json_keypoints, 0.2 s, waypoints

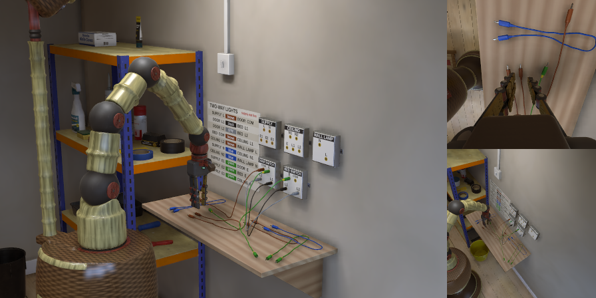R 582 8 64, 2 2 -100, 97 -25 1, 30. Base. Camera -1266 -1382 854, 80 55 -24, 57 -82 0
{"arm": {"points": [579.9, 5.8, 183.5, 558.0, 14.3, 63.3, 606.1, 2.1, 63.9]}, "base": [0.0, 0.0, 0.000]}

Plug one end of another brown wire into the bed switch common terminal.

{"arm": {"points": [578.8, 2.8, 141.5, 562.6, 9.7, 21.3, 599.1, 0.7, 21.7]}, "base": [0.5, -1.0, 0.000]}
